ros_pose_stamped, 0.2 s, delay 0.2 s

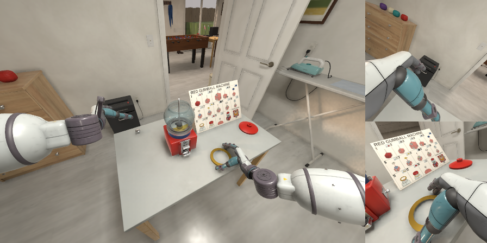R 625 -224 762, 41 65 -64, 88 -46 9, 119, tips 21 -21 147, 30 136 150, 6 137 151. L 721 328 999, 74 -35 -57, -43 -91 0, 119, tips 22 14 152, 30 -130 153, 5 -131 154. Base. Head 0 41. Camera 227 0 1378, 75 0 -66, 0 -100 0
right_pose: {position: {x: 0.6249, y: -0.2245, z: 0.7616}, orientation: {x: -0.766, y: -0.484, z: -0.382, w: 0.183}}
right_gripper: {position: 0.1190}
right_thumb: {thumb_x: 0.0212, thumb_y: -0.0209, thumb_z: 0.1474}
right_index: {index_x: 0.0298, index_y: 0.1362, index_z: 0.1496}
right_middle: {middle_x: 0.0058, middle_y: 0.1368, middle_z: 0.1505}
left_pose: {position: {x: 0.7208, y: 0.3277, z: 0.9992}, orientation: {x: 0.865, y: -0.193, z: 0.451, w: 0.100}}
left_gripper: {position: 0.1190}
left_thumb: {thumb_x: 0.0218, thumb_y: 0.0139, thumb_z: 0.1517}
left_index: {index_x: 0.0300, index_y: -0.1299, index_z: 0.1533}
left_middle: {middle_x: 0.0055, middle_y: -0.1314, middle_z: 0.1543}
base: {forward: 0.0000, left: 0.0000, turn_left: 0.000}
head: {pan: 0.002, tilt: 0.722}

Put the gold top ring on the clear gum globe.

right_pose: {position: {x: 0.6251, y: -0.2244, z: 0.7617}, orientation: {x: -0.766, y: -0.484, z: -0.382, w: 0.183}}
right_gripper: {position: 0.1162}
right_thumb: {thumb_x: 0.0212, thumb_y: -0.0096, thumb_z: 0.1530}
right_index: {index_x: 0.0298, index_y: 0.1261, index_z: 0.1542}
right_middle: {middle_x: 0.0058, middle_y: 0.1268, middle_z: 0.1546}
left_pose: {position: {x: 0.7209, y: 0.3275, z: 0.9991}, orientation: {x: 0.865, y: -0.193, z: 0.451, w: 0.100}}
left_thumb: {thumb_x: 0.0220, thumb_y: 0.0138, thumb_z: 0.1518}
left_middle: {middle_x: 0.0055, middle_y: -0.1314, middle_z: 0.1547}
base: {forward: 0.0000, left: 0.0001, turn_left: 0.000}
head: {pan: 0.003, tilt: 0.722}
